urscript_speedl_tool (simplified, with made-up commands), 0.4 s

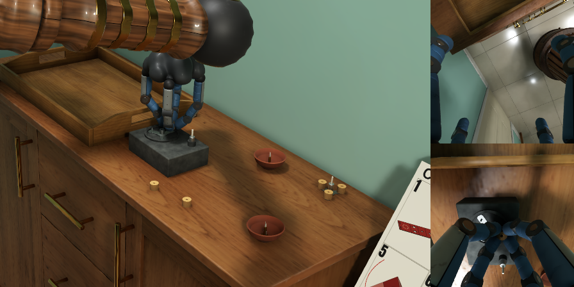R -49 685 1438, 0 100 0, 99 0 -11, 12, tips 0 -16 178, 14 0 178, 0 16 178, -17 0 178. L -575 393 1620, 6 100 1, 85 -4 -53, 195, tips 0 110 179, 110 0 179, 0 -110 179, -110 0 179. Camera 758, 3 45 89, 100 -7 0

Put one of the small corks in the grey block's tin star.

right: speedl(in_tool([0.001, 0.000, 0.010, 0.00, 0.00, 0.00]), a=5)
right: rq_move(255)
right: set_thumb([0.000, 0.000, 0.000])
right: set_index([0.000, 0.000, 0.000])
right: set_middle([0.000, 0.000, 0.000])
right: set_ring([0.000, 0.000, 0.000])
left: speedl(in_tool([0.000, 0.000, 0.000, 0.00, 0.00, 0.00]), a=5)
left: rq_move(0)
left: set_thumb([0.000, 0.000, 0.000])
left: set_index([0.000, 0.000, 0.000])
left: set_middle([0.000, 0.000, 0.000])
left: set_ring([0.000, 0.000, 0.000])
